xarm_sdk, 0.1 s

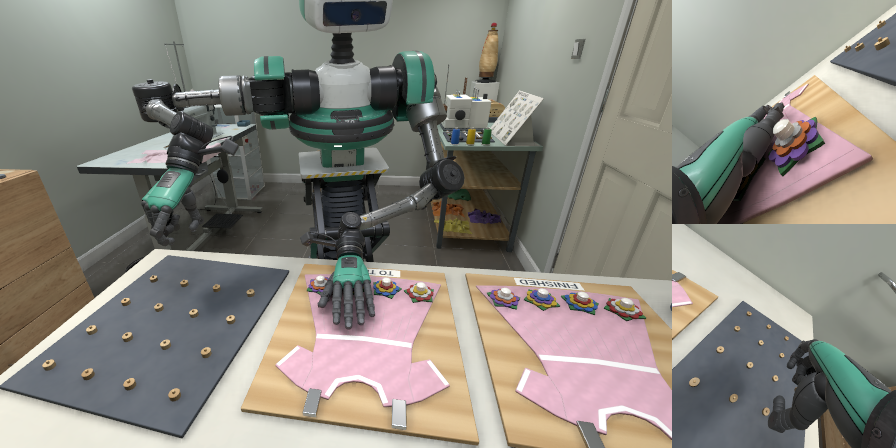R 462 -391 943, 3 0 -100, 89 -45 2, 28, tips 16 17 107, 16 77 108, 6 44 75, -10 40 66, -22 39 59. L 552 -84 766, 48 -9 -87, -86 12 -49, 30, tips 55 -104 74, 27 -143 97, 5 -154 102, -17 -145 97, -39 -120 89. Base. Camera 1083 -152 1264, -89 10 -45, 13 99 -3
right.set_servo_cartesian([462.3, -390.7, 942.5, 178.6, -0.5, 63.2])
right.set_gripper_position(252)
right.move_thumb(16.4, 16.7, 106.9)
right.move_index(16.0, 76.7, 107.6)
right.move_middle(6.4, 43.6, 74.6)
right.move_ring(-9.9, 40.1, 65.8)
right.move_little(-21.6, 39.4, 59.4)
left.set_servo_cartesian([552.2, -84.3, 766.1, -150.9, -1.0, -98.6])
left.set_gripper_position(264)
left.move_thumb(55.1, -103.6, 74.1)
left.move_index(26.8, -143.4, 96.5)
left.move_middle(4.9, -153.5, 102.2)
left.move_ring(-17.5, -145.2, 97.1)
left.move_little(-39.5, -120.0, 88.9)
base.move(0.0, 0.0, 0.0)

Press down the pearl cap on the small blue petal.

right.set_servo_cartesian([463.3, -390.9, 941.7, 178.6, -0.5, 63.2])
right.set_gripper_position(253)
right.move_thumb(16.4, 16.8, 106.9)
right.move_index(15.8, 76.7, 107.5)
right.move_middle(6.4, 43.7, 73.8)
right.move_ring(-10.1, 40.8, 65.1)
right.move_little(-21.3, 39.5, 59.5)
left.set_servo_cartesian([552.3, -84.4, 755.8, -150.7, -1.2, -98.6])
left.set_gripper_position(262)
left.move_thumb(55.1, -103.7, 74.6)
left.move_ring(-17.5, -145.2, 97.0)
left.move_little(-39.0, -121.6, 87.3)
